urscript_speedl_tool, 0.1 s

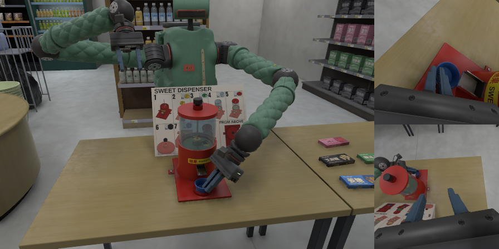R -195 164 834, 19 82 -54, -94 0 -33, 50. L 65 520 631, -62 76 -22, -46 -13 88, 6. Camera 556, 0 42 91, 100 1 0

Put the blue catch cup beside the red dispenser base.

speedl(in_tool([0.000, 0.000, 0.000, 0.00, 0.00, 0.00]), a=5) # right
rq_move(139) # right
speedl(in_tool([0.002, 0.006, 0.008, 0.04, -0.05, 0.04]), a=5) # left
rq_move(209) # left
